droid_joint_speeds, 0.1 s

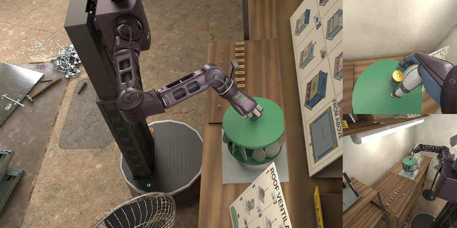R joints 67 88 -62 109 59 -68 85, 479 -440 274, 29 22 -93, 61 -79 0, 49, tips 5 0 104, 20 62 105, 5 60 105, -8 34 56, -17 33 50. Torso joints 762. Base. Camera 381 -1284 1356, -13 62 -77, 98 -2 -18

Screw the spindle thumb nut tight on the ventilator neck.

[0.03, 0.00, 0.03, 0.02, 0.02, -0.06, -0.01, 0.44, 0.010, -0.117, -0.006, 0.010, 0.086, 0.017, 0.000, 0.094, 0.025, -0.010, 0.000, 0.018, 0.000, -0.010, 0.018, 0.000, 0.000, 0.000, 0.00]
